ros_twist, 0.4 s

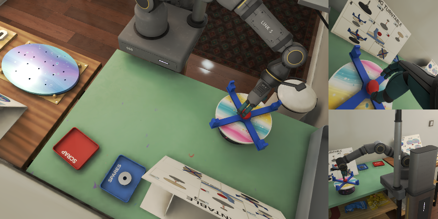R 278 476 141, 2 1 -100, 88 -47 1, 46, tips 13 10 105, 18 68 105, 3 69 105. Base. Camera 759 361 851, -44 -18 -88, -42 91 3

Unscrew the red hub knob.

twist: {linear: {x: 0.000, y: 0.001, z: -0.004}, angular: {x: -0.01, y: 0.02, z: -0.36}}
gripper: {position: 0.046}
thumb: {thumb_x: 0.000, thumb_y: 0.000, thumb_z: 0.000}
index: {index_x: 0.000, index_y: 0.000, index_z: 0.000}
middle: {middle_x: 0.000, middle_y: 0.000, middle_z: 0.000}
cmd_vel: {linear: {x: 0.000, y: 0.000}, angular: {z: 0.000}}
